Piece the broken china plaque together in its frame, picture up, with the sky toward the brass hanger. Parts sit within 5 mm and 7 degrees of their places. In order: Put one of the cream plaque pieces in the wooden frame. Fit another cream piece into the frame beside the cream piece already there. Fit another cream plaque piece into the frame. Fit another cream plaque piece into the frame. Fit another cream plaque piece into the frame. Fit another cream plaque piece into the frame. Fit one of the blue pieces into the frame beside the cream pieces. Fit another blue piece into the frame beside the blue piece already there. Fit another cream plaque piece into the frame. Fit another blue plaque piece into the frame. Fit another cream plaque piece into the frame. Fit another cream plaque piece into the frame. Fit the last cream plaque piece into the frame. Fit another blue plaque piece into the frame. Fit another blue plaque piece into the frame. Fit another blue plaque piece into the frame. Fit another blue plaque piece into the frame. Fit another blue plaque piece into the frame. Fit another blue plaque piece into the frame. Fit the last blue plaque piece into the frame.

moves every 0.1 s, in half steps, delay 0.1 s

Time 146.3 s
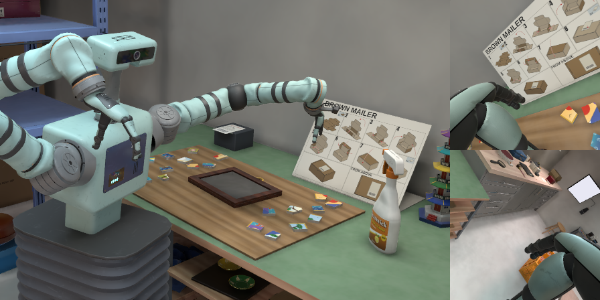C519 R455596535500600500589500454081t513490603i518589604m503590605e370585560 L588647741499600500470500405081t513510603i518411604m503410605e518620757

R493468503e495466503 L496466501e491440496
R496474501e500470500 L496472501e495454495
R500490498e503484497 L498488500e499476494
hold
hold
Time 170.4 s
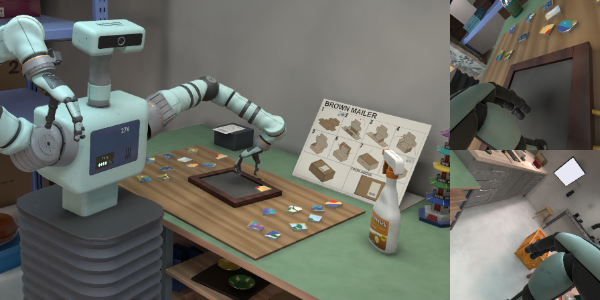C519 R427590547500600500580500439081t513490603i518589604m503590605e347578587 L532699788505600500600495501040t513486604i517434605m504434605e489623791

L458496532501464506500e463518519
L458496532499464506500t500501500e459518518
L458498532499464504500e462516516
L458500532499464504500e456522515
L458498534500462502500e454520515
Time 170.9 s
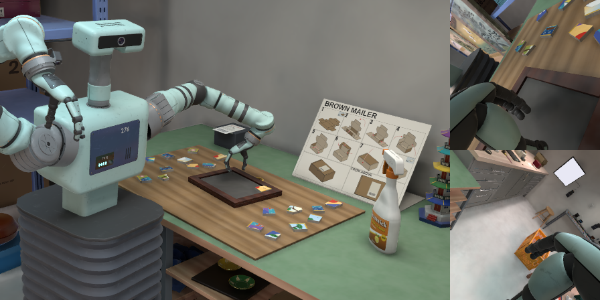C519 R427590547500600500580500439081t513490603i518589604m503590605e347578587 L521699798500600500593500536042t513488604i517434605m504434605e478629796

L458498534500462500500e450518514
L458498534502464500500e455512511
L458500532500464502500e456514507
L458500532500464500500e456520507
L458498532500464500500e454512505
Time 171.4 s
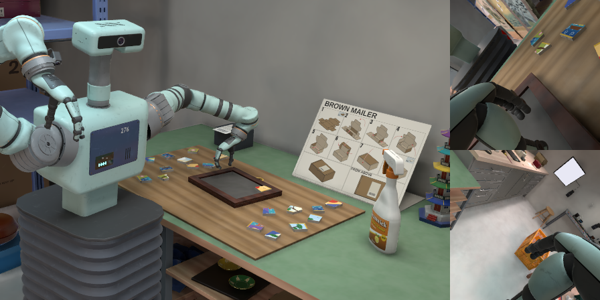C519 R427590547500600500580500439081t513490603i518589604m503590605e347578587 L511699806500600499577500564042t513488604i517434605m504434605e468632798

L458500532500464500500e456516503
L458500532500464500500e457518501
L458500532502462502500e461510500
L460502532502462502500e467516499
L460500532500464500500e464520496
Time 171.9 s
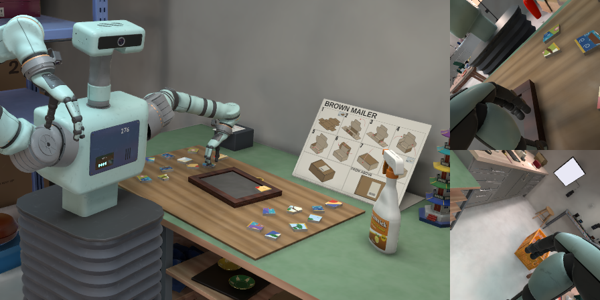C519 R427590547500600499580499439081t513490603i518589604m503590605e347578587 L498700817500600500546500589042t513488604i517434605m504434605e454637799

L458502532500464500500e468518497
L460502532500464500500e470518496
L460502532500464500500e472516496
L460504532502464500500e475516493
L460506532502464500500e475522491
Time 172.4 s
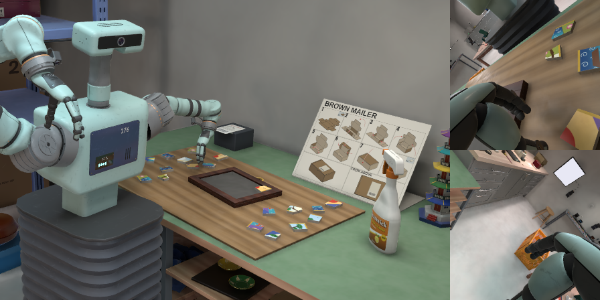C519 R427590547500600500580499439081t513490603i518589604m503590605e347578587 L487702826500600500512500599042t513488604i517434605m504434605e446642798

L463506529500466500500e481518492
L468506524500472500500e490512498
L478506518502480500500e494510499
L486506509502488500500e495512497
L493504503500494500500e498508498
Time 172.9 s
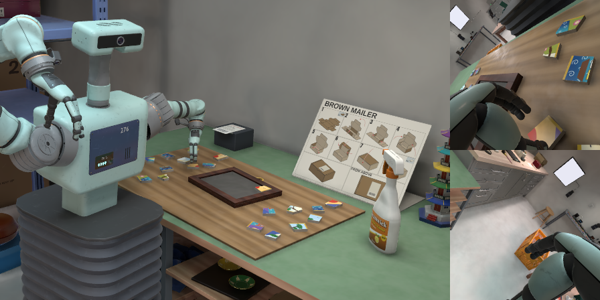C519 R426590547500600500580499439081t513490603i518589604m503590605e347578587 L479704833500600500489500599042t513488604i517434605m504434605e443646797

Le502504500
hold
hold
hold
hold
L502496498
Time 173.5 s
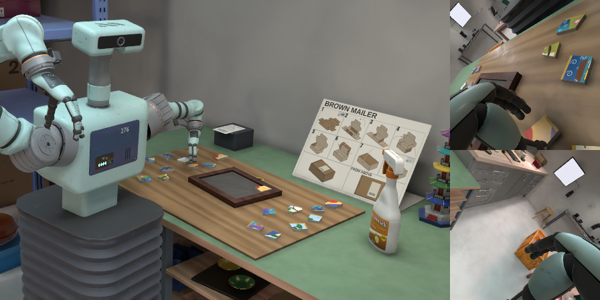C519 R426590547500600500580499439081t513490603i518589604m503590605e347578587 L479705833500600500488501599042t513488604i517434605m504434605e443647797

hold
L502498498
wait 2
L500496498
L502504498
L504516499
L504524499
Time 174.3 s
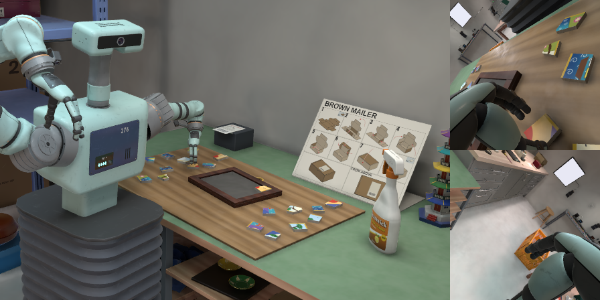C519 R426590547500600500580499439081t513490603i518589604m503590605e347578587 L480707833500600499488501599042t513488604i517434605m504434605e445648796

L502524498
L500516498t500494500i500506500m500505500
L500508500t500489500i500511500m500511500
Lt500496500i500502500m500501500
Lt500501500i500502500m499500500
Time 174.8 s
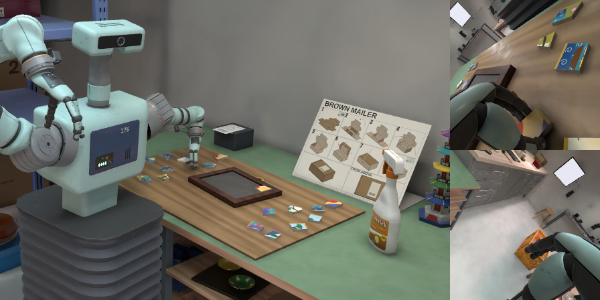C519 R427590547500600500580499439081t513490603i518589604m503590605e347578587 L480711833500600499488501599032t513483605i518440606m504439606e447651796

Lt500497499i500503499m500501499
L500498498t500492499i500507499m500504499
Lt501488498i500508498m500505499
L500490498
L500476498m500504499
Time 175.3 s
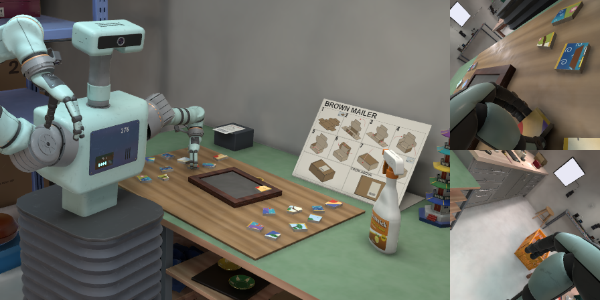C519 R427590547500600500580499439081t513490603i518589604m503590605e347578587 L480711833500600500488501599031t513483604i518441605m503439605e447651796

L506468493500498500500
L514470483500492500500
L525474469500484500500e467510491
L538476455500476500500e464524486
L549480445500468500500e463528482
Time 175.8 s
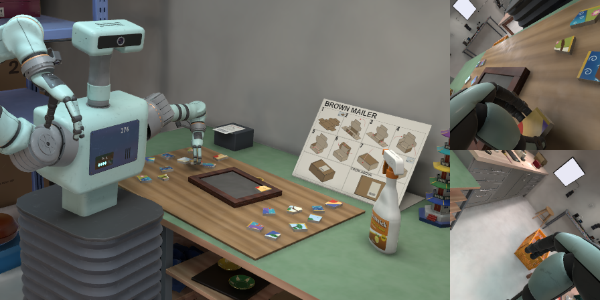C519 R426590547500600499580499439081t513490603i518589604m503590605e347578587 L486704826500600500476500597030t513483604i518441605m503439605e439651795

L552482437500464500500e465532480
L555484436498464500500e474532480
L554488438498464498500
L552490439498462498500
L549492441498462500500
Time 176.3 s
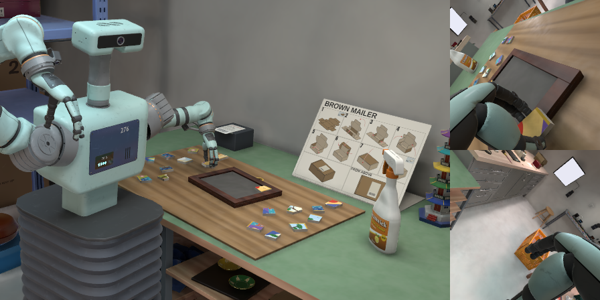C519 R427590547500600499580499439081t513490603i518589604m503590605e347578587 L499701811500600501448499585030t513483604i518441605m503439605e432657790

L549492445498464500500
L548492447498464498500
L546494446498462498500
L544494448500464500500e497528483
L541494451500464500500
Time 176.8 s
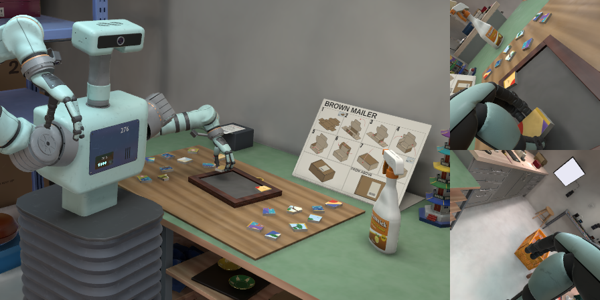C519 R427590547500600500580499439081t513490603i518589604m503590605e347578587 L512699796500600500421500561030t513483604i518441605m503439605e429663786

L540496455498464500500
L538498457498464500500
L536496456500462498500
L533496458500464498500
L533498462498464498500e517524489
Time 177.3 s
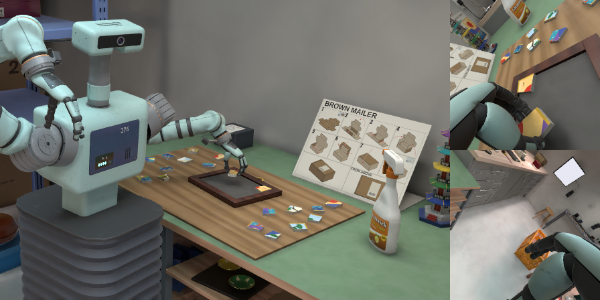C519 R427590547500600500580499439081t513490603i518589604m503590605e347578587 L523699783500600500404500527030t513483604i518441605m503439605e431669783

L532498464499464496500e518532483
L530498465499464494500e517536479
L525498469500464492500e512528482
L523500470500464490500e510528480
L522500472501466488500
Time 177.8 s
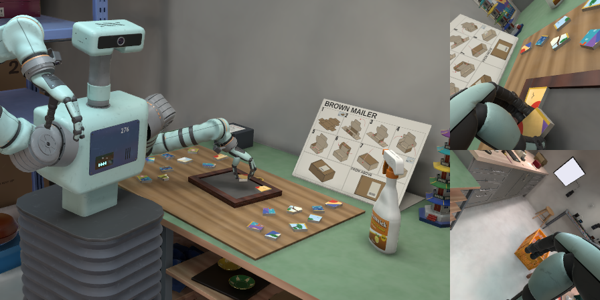C519 R427590547500600500580499439081t513490603i518589604m503590605e347578587 L531699774507600501401507492030t513483604i518441605m503439605e435678778

L520500472502466488500
L520502474502466488500
L520504476502466488500
L517506479504466493500
L514506483503470495500
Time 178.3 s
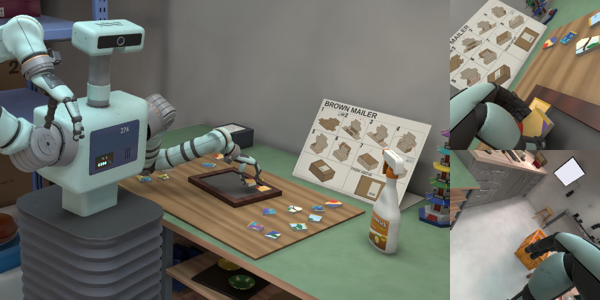C519 R427590547500600500580499439081t513490603i518589604m503590605e347578587 L536700767516599506408517464030t513483604i518441605m503439605e440688768

L511508486503476497500
L508510491500484500500
L503506495500492500500
L500502498
hold
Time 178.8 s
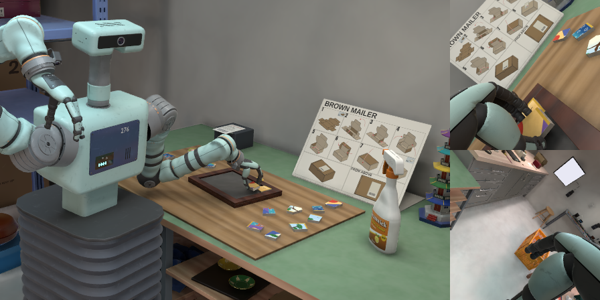C519 R427590547500600500580500439081t513490603i518589604m503590605e347578587 L538703765516598510416519449030t513483604i518441605m503439605e445696759

hold
hold
hold
L500498502
L499500504
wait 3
L502500502502498502500
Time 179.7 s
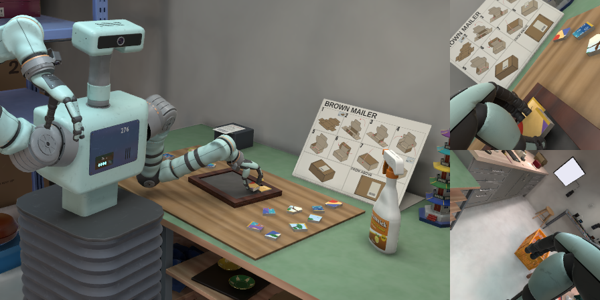C519 R427590547500600500580500439081t513490603i518589604m503590605e347578587 L538703765516598510416519450030t513483604i518441605m503439605e445695759

L505502503503498503500
L504506501
L500508500
L500508502
L500508502
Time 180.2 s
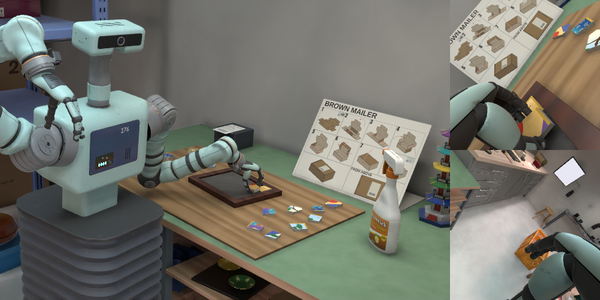C519 R427590547500600500580500439081t513490603i518589604m503590605e347578587 L539705765515598511416519449030t513483604i518441605m503439605e446696758

L500506500
L502504500
L502500500
Lt500491498i500505499m500503499
L502498500t500497500i500502500m500501500
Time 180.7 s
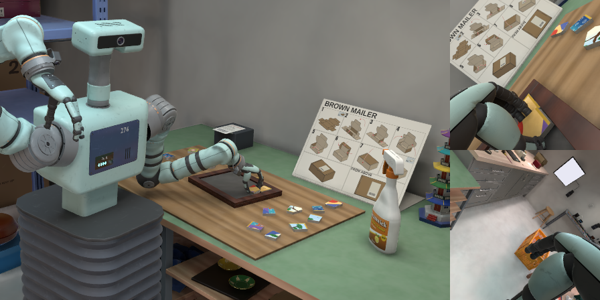C519 R427590547500600500580500439081t513490603i518589604m503590605e347578587 L539707765515598511416519449031t513483604i518441605m503439605e445696758

Lt500501500i500499500m500499500
L500498500t500501500i500499500m500498500
Lt500502500i500498500m500498500
Lt500502500i500498500m500498500
Li500498500
Li500497500
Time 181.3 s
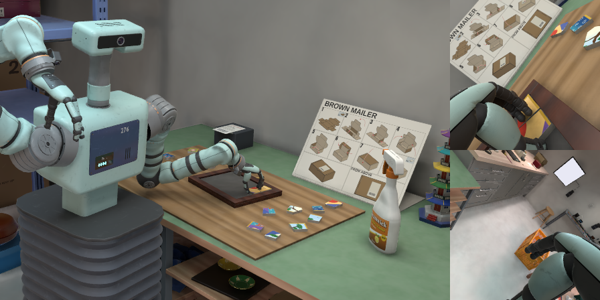C519 R427590547500600500580500439081t513490603i518589604m503590605e347578587 L539707765515598511416519449037t513486605i518438605m503436605e445696758

Lt500499500m500499500
L502498502
L505498503
L505498503
L503498505
hold
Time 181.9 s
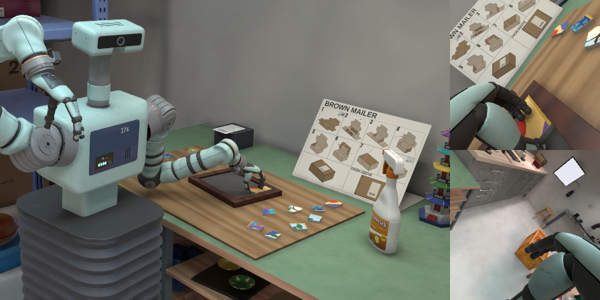C519 R427590547500600500580500439081t513490603i518589604m503590605e347578587 L540707766515598511416519449037t513485605i518436605m503436605e446696758

hold
hold
L498496500t500501500
hold
L498492500t500501500
L498484500t500500499
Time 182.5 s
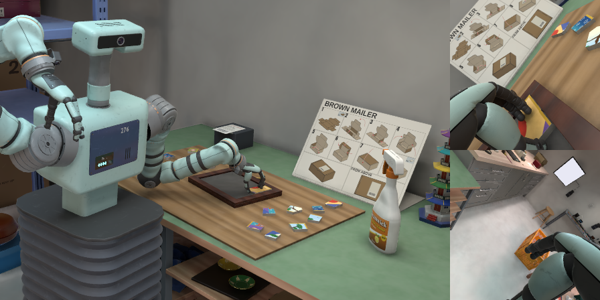C519 R427590547500600500580500439081t513490603i518589604m503590605e347578587 L540706766515598511416519449038t513486605i518436605m503436605e446696759

L500476502t500499500
L499472506500498500500t500502500i500497500m500497500
L493474521500494500500t500505500i500494500m500495500
L487480540500490500500i500495500
L478484563500482502500
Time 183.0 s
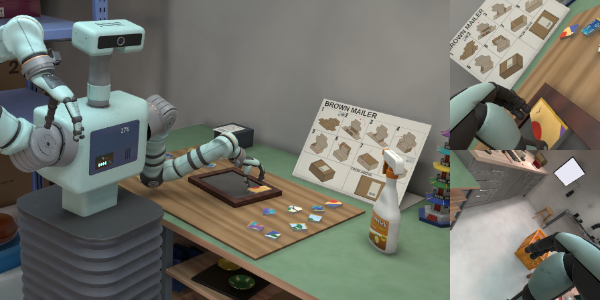C519 R427590547500600500580500439081t513490603i518589604m503590605e347578587 L539700769515598512418519446044t513489604i518432605m503432605e448696759

L472486582498476502500
L468488593497472503500
L467490599495470505500
L466492603492468507500e502484527
L468494604492466507500e508482528
